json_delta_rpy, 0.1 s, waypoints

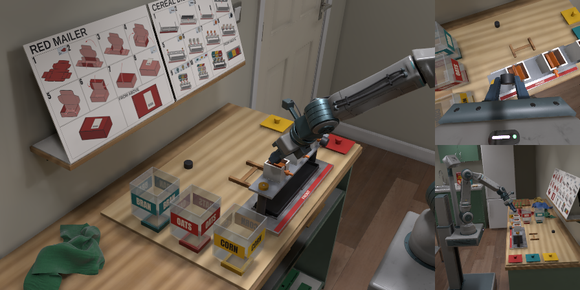R 509 94 239, 52 -18 -83, -28 -96 4, 31. Base. Camera 51 1110 967, 46 -71 -54, -82 -57 4

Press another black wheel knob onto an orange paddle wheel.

{"arm": {"position": {"x": -39.9, "y": 2.7, "z": -0.1}, "rotation": {"roll": -16.9, "pitch": 0.0, "yaw": 7.6}, "grip": 0.00}}
